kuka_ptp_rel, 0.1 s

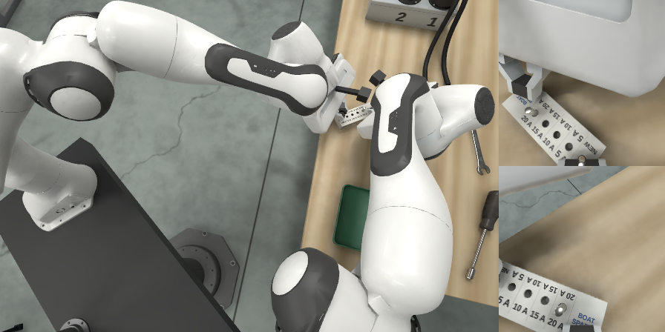R joints -2 70 25 52 15 55 91, 843 -128 37, 3 58 -82, 100 -4 1, 0. L joints 18 59 16 71 34 27 104, 767 -73 51, 19 -61 -77, -95 -30 0, 5. Camera 371 -215 756, 15 28 -95, 73 -68 -8

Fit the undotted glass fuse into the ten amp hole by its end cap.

R: GRIP(0.5)
L: PTP_REL {A1 0.01, A2 -0.41, A3 -0.08, A4 0.20, A5 -0.02, A6 0.17, A7 0.18}
L: GRIP(4.8)
